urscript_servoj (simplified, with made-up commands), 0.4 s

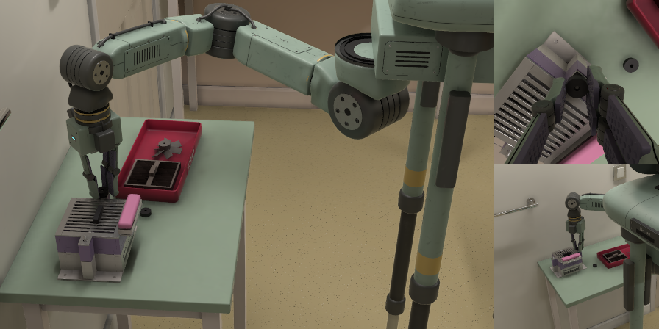R joints 43 94 -81 104 97 -98 -71, 713 74 839, 0 0 -100, -74 -67 0, 20. Torso joints 582. Base. Camera 328 1284 1690, 8 -84 -54, -100 -9 0
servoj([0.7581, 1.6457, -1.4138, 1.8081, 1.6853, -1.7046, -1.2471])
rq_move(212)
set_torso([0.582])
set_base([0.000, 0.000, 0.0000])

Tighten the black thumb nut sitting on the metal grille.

servoj([0.7644, 1.6854, -1.4447, 1.8066, 1.7137, -1.6625, -0.2978])
rq_move(254)
